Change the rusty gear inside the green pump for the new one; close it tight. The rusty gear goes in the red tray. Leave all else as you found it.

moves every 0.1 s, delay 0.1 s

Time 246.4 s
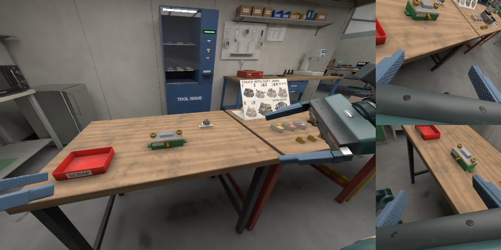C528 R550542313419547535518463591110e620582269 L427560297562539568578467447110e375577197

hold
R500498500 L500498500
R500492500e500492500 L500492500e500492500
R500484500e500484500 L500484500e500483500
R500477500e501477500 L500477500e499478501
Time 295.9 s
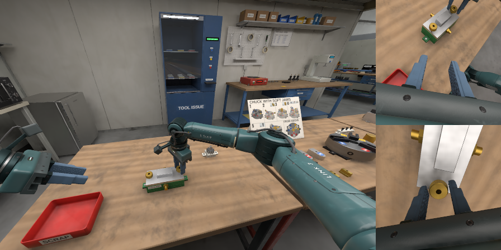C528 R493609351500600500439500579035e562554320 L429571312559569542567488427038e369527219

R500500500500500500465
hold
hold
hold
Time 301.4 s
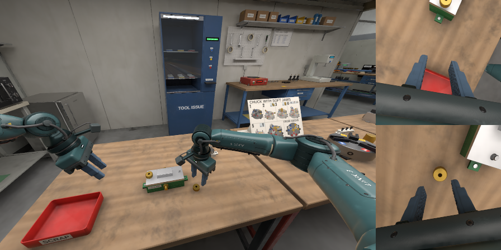C528 R514609338498600499436499577043e586555314 L428585328534593515540500408038e383509253

R512490500496518506500
R513490500497517506500
R514491500497518506500
R514491500497518507500
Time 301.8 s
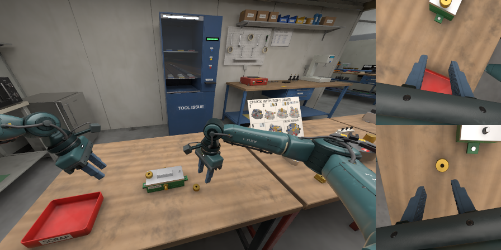C528 R519604338489599495459500591043e594554310 L428585328534593515540500408038e383509253

R515491500498518507500
R515491500499517506500
R514491500499517507500
R514491501499518507500
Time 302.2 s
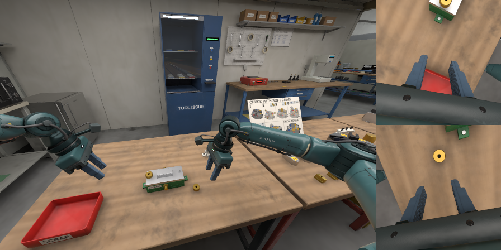C528 R525600338478597497485500599043e603554304 L428585328534593515540500408038e383509253

R515490502499518507500
R515491501500517507500
R514491502501517507500
R514491502501518507500
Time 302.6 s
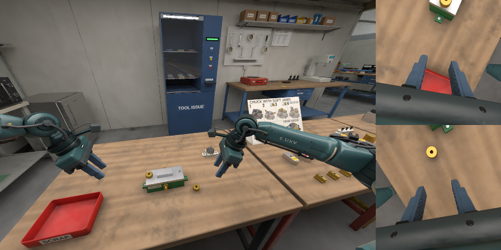C528 R532596338468594504512500599043e612552296 L428585328534593515540500408038e383509253

R515490502502518507500
R515491502502518506500
R514491503502517506500
R513492503503517506500
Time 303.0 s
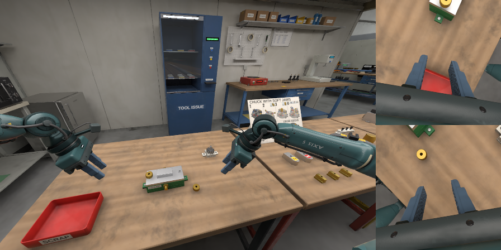C528 R538592339461591516538500592043e620550287 L428585328534593515540500408038e383509253

R513492503504518506500
R512493503504518506500
R511493503504518506500
R510494503504517505500
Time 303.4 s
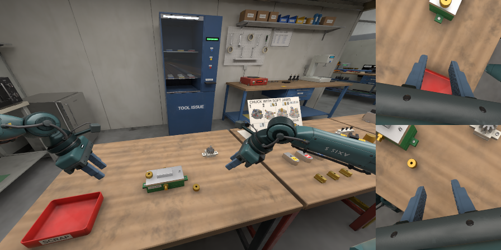C528 R544588341459586532561500579043e626548278 L428585328534593515540500408038e383509253

R509495503505517505500
R508495503505518505500
R507496502505518504500
R506496502506518504500
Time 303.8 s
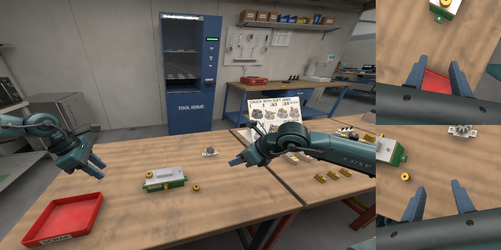C528 R548586342464580548580500560043e629546271 L428585328534593515540500408038e383509253

R505497502506517503500
R503498502503510502500
R501500501
hold
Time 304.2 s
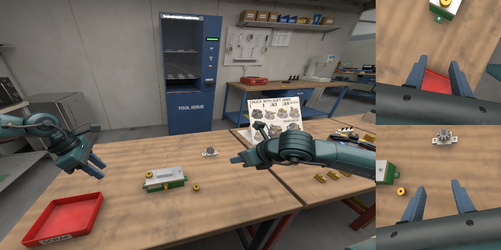C528 R550584343473574561591500541043e629546270 L428585328534593515540500408038e383509253

R501500500500500500500
hold
R500500500 L499500500
L496499500500498500500
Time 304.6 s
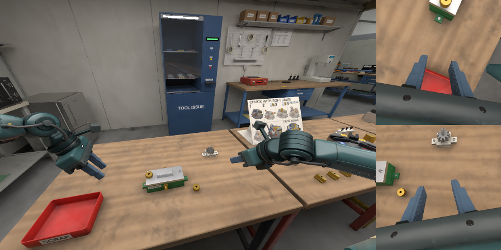C528 R550584343473574561591500541043e629546270 L428585328534593515540500408038e383509253

L492498500500497500500
L489496499501496500500
L485495499501494500500
L481494498501493500500e497494487
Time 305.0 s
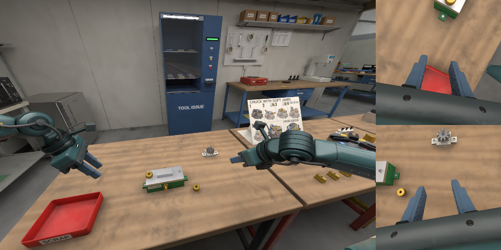C528 R550584343473574561591500541043e629546270 L424584327533593518545501411038e382509251

L478493497502491500500e497493484
L476493496503490499500e495494480
L473492494503489499500e494496478
L471491493502488498500e494497476
